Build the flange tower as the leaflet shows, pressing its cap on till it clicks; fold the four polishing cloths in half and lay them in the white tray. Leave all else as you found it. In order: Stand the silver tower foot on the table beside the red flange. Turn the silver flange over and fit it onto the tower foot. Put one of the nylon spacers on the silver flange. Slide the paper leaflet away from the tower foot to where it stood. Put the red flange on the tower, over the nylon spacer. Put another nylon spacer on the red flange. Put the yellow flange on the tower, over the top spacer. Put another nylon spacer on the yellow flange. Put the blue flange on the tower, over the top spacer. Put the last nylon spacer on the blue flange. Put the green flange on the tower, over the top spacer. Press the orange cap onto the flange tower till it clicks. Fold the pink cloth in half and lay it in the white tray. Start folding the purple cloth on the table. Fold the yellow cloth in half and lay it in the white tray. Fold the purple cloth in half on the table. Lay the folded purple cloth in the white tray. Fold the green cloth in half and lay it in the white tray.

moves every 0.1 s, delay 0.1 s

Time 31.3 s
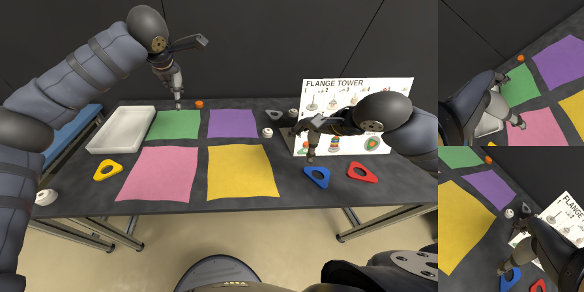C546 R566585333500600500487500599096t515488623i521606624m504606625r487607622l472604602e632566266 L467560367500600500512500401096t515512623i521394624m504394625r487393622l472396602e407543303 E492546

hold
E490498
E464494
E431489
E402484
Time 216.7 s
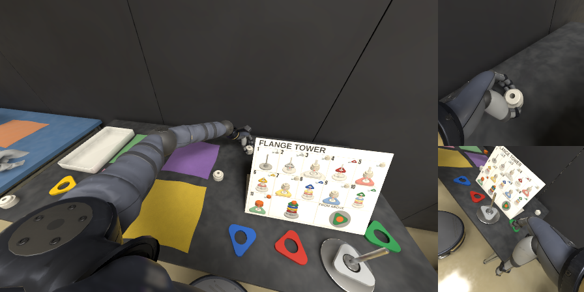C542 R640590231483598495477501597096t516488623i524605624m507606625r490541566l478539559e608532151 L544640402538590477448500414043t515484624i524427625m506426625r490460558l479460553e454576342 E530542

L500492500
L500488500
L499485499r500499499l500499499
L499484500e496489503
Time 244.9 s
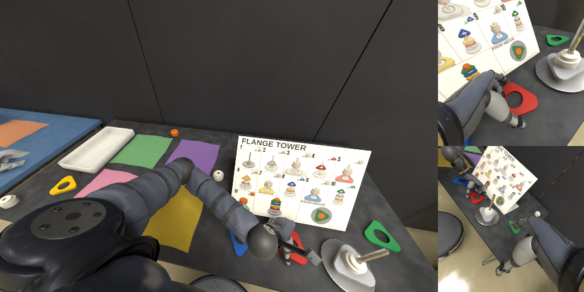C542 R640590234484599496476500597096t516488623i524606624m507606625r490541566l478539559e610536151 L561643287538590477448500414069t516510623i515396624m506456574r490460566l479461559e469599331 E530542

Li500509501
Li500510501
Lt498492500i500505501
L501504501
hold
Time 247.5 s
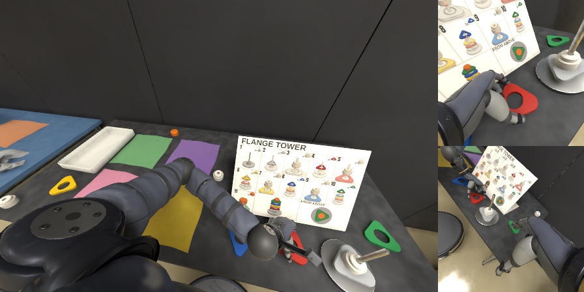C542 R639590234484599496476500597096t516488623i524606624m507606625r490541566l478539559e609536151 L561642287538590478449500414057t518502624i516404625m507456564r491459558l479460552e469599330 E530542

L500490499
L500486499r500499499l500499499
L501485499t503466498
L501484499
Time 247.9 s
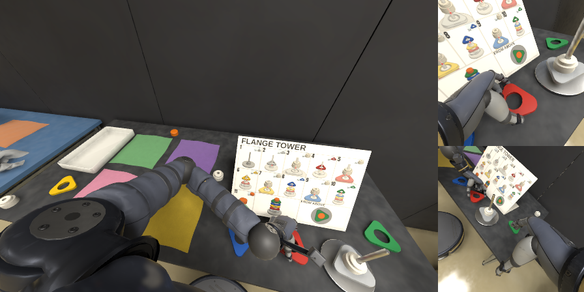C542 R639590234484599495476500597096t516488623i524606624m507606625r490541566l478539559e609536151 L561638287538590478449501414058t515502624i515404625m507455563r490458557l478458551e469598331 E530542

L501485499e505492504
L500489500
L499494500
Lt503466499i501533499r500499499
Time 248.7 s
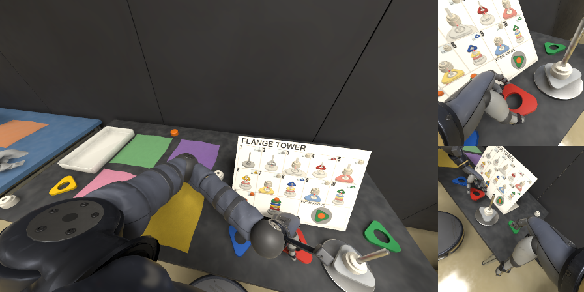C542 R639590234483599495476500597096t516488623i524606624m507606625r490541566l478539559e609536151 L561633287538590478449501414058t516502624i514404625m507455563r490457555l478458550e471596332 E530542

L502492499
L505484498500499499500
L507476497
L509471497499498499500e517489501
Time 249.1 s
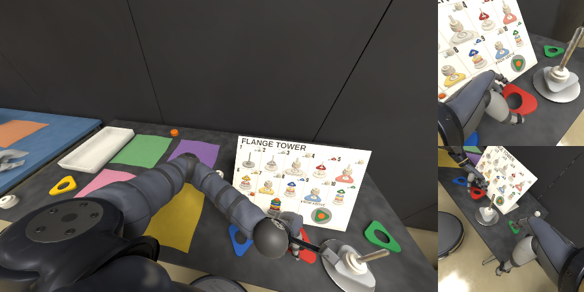C542 R639590234484599495476500597096t516488623i524606624m507606625r490541566l478539559e609536151 L563629286539589478449501414058t516502624i514404625m507455563r490457555l478458550e473595332 E530542

L510469497499498499500e519487501
L511469497500498499500e519488500
L511469497500498498500e519488499
L511469496
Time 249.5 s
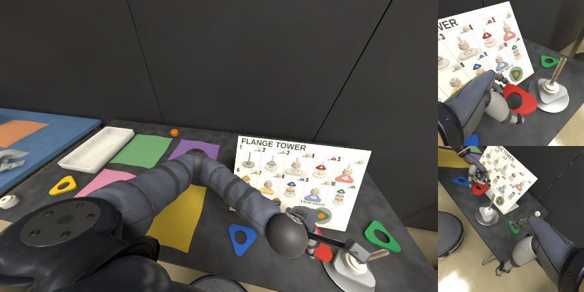C542 R639590234484599495476500597096t516488623i524606624m507606625r490541566l478539559e609536151 L567616285541589479452501412058t516502624i514404625m507455563r490457555l478458550e481590332 E530542

L513471495500498499500
L516472495500497500500
L517472495500497500500
L518473494500497500500e525484492
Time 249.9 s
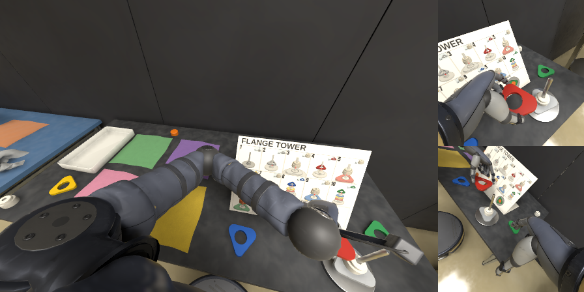C542 R639590234484599495476501597096t516488623i524606624m507606625r490541566l478539559e609536151 L574603283543588480455502411058t516502624i514404625m507455563r490457555l478458550e491585329 E530542

L519476493500497500500e525479493
L521480493500497499500e524472494
L525487492e522466495
L527493491e521465493
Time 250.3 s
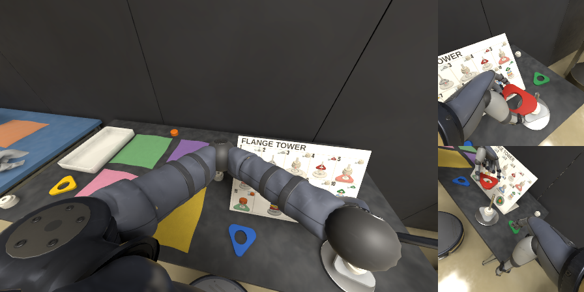C542 R639590234484599495476501597096t516488623i524606624m507606625r490541566l478539559e609536151 L583594280544588482459502409058t516502624i514404625m507455563r490457555l478458550e501576326 E530542

L528496490e520466491
L528498489e519467489
L522498492e515476489
L514498495e510486491
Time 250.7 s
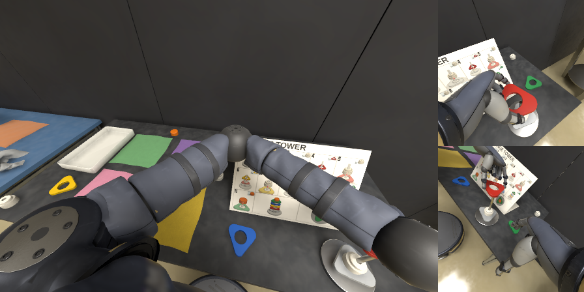C542 R639590234484599495476501597096t516488623i524606624m507606625r490541566l478539559e609536151 L595593275544588482459502409058t516502624i514404625m507455563r490457555l478458550e510561322 E530542

L506499498e505494495
Le501499499
hold
hold
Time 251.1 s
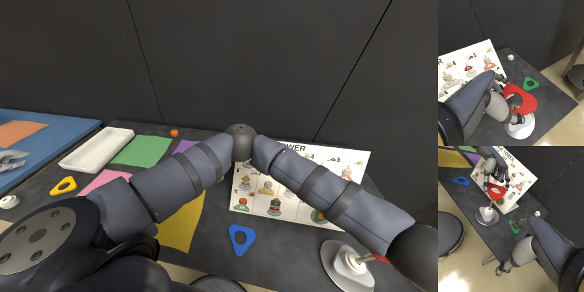C542 R639591234483599495476500597096t516488623i524606624m507606625r490541566l478539559e609536151 L598594274544588482459502409058t516502624i514404625m507455563r490457555l478458550e513559320 E530542

L499498500
hold
L499501500
L499507500
L499513500
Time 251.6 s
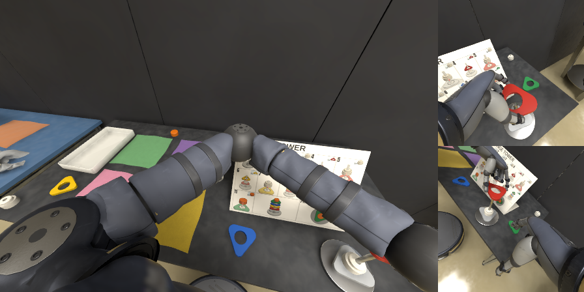C542 R639591234483599496476500597096t516488623i524606624m507606625r490541566l478539559e609536151 L598595274544588482459502409058t516502624i514404625m507455563r490457555l478458550e513559320 E530542

L499518500
L499521500e499509500
L499522500e499513499
L499522500e497522499
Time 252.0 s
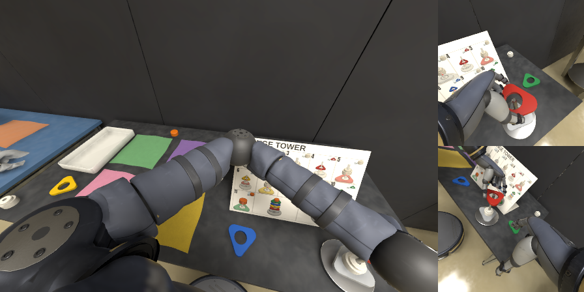C542 R639590234483599495476500597096t516488623i524606624m507606625r490541566l478539559e609536151 L598603274544588482459502409058t516502624i514404625m507455563r490457555l478458550e512562320 E530542

L499522500499500501500e496529497
L499522500e495531496
L499522500e494530495
L499522500e493530494
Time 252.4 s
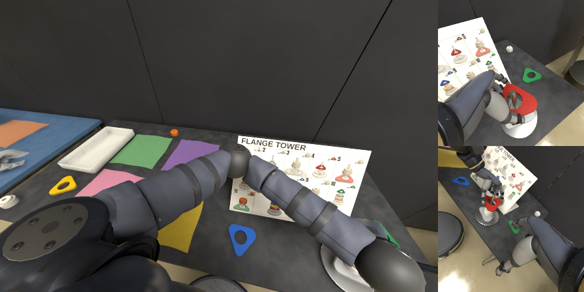C542 R639590234483599495476500597096t516488623i524606624m507606625r490541566l478539559e609536151 L598613274543588481459501409058t516502624i514404625m507455563r490457555l478458550e511574318 E530542

L499521500e493529493
L499518500e493525494
L499513499e494518495
L499507499e496511497
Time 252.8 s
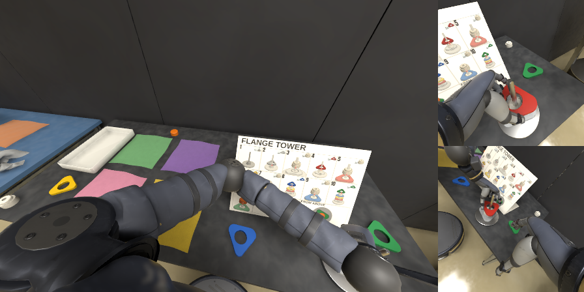C542 R639590234483599495476500597096t516488623i524606624m507606625r490541566l478539559e609536151 L598622274543588482459501409058t516502624i514404625m507455563r490457555l478458550e508586316 E530542

hold
hold
hold
hold
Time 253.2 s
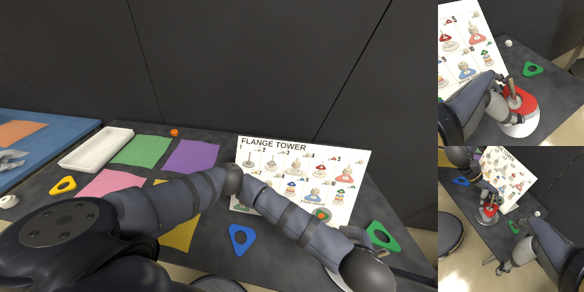C542 R639590234483599496476500597096t516488623i524606624m507606625r490541566l478539559e609536151 L598623274543588482459501409058t516502624i514404625m507455563r490457555l478458550e507589315 E530542

L500499500
L500501500
L499502500
L499503499
L500504500
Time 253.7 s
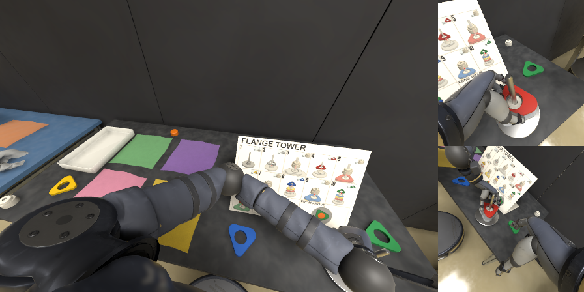C542 R639590234483599496476500597096t516488623i524606624m507606625r490541566l478539559e609536151 L598624274543588482459501409058t516502624i514404625m507455563r490457555l478458550e507589315 E530542

L500503500t500466498
L499499500
hold
hold
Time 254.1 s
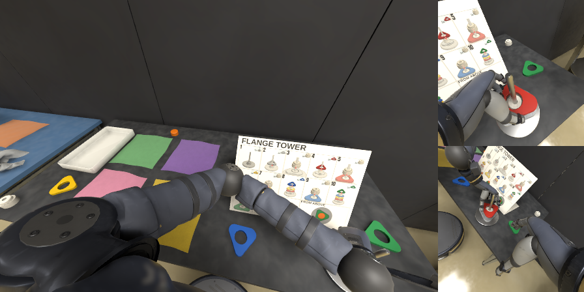C542 R639590234484599496476500597096t516488623i524606624m507606625r490541566l478539559e609536151 L598625274543588481459501409058t516502624i514404625m507455563r490457555l478458550e507590314 E530542

L500499500
hold
hold
hold
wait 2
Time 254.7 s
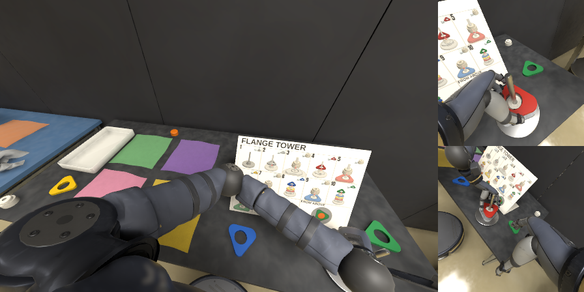C542 R639590234484599496476500597096t516488623i524606624m507606625r490541566l478539559e609536151 L598625274543588481459501409058t516502624i514404625m507455563r490457555l478458550e507589314 E530542

L500500499
L501501499
L500502499
L500503499
hold
L500499500
hold
